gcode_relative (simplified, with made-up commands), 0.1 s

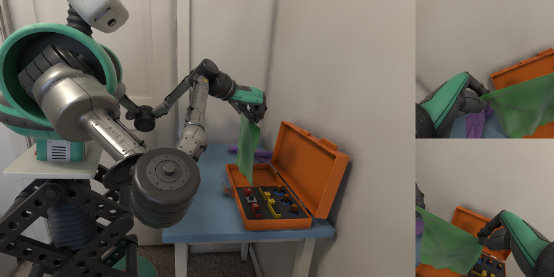R 528 -120 1020, 42 25 -87, 90 -21 37, 0, tips 14 38 126, 25 49 126, 7 51 127, -10 43 56, -22 41 51. L 579 71 1007, 31 -37 -88, -91 14 -38, 0, tips 14 -38 126, 25 -49 125, 6 -52 127, -10 -43 56, -22 -42 51. Base. Camera 180 -727 1175, 30 90 -31, 95 -30 3

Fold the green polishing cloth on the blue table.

T1 G91 G1 X-4.1 Y0.4 Z2.2
T2 G91 G1 X-4.8 Y1.8 Z1.8
